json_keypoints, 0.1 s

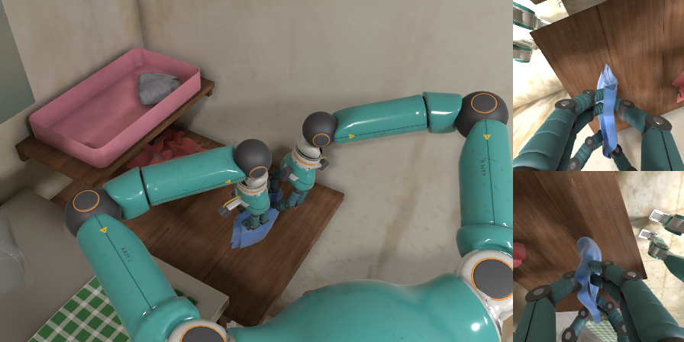R 475 -36 984, 10 28 -95, -93 -31 -19, 0, tips 0 -24 144, 12 -7 143, -12 -6 144. L 445 43 984, 20 -5 -98, 93 34 17, 3, tips 0 25 144, 12 5 144, -12 4 145. Base. Camera -285 261 1848, 70 -22 -68, -28 -96 2
{"right": {"points": [462.5, -69.5, 1098.9, 484.3, -33.0, 986.3, 465.3, -39.2, 982.4], "thumb": [0.0, -23.9, 144.1], "index": [11.5, -6.5, 142.7], "middle": [-11.5, -6.4, 143.6]}, "left": {"points": [421.4, 49.0, 1101.3, 456.0, 46.6, 985.8, 434.8, 38.9, 981.9], "thumb": [0.0, 24.6, 144.5], "index": [11.5, 5.0, 144.3], "middle": [-11.5, 4.2, 144.6]}, "base": [0.0, 0.0, 0.000]}

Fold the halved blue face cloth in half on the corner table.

{"right": {"points": [475.1, -56.9, 1128.8, 501.1, -19.7, 1017.3, 481.6, -22.3, 1013.6], "thumb": [0.0, -14.9, 141.0], "index": [11.5, -10.7, 140.5], "middle": [-11.5, -10.6, 140.8]}, "left": {"points": [450.8, 73.8, 1131.2, 487.9, 63.7, 1017.1, 468.6, 60.5, 1012.8], "thumb": [0.0, 13.0, 140.6], "index": [11.5, 11.1, 141.3], "middle": [-11.5, 10.9, 140.8]}, "base": [0.2, 0.0, 0.000]}
